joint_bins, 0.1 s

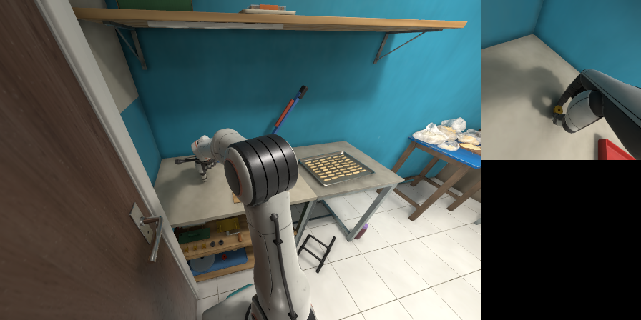R joints -4 17 103 -23 28 16, 711 41 828, 0 0 -100, 99 -13 0, 8, tips 21 44 176, 22 85 178, 9 62 93, -14 58 82, -31 59 74. Torso joints 341. Camera 22 122 1423, 74 -32 -59, -40 -92 0

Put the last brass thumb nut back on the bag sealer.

130 129 121 132 135 119 0 128 128 128 128 128 128 128 128 127 128 128 128 128 128 128 128
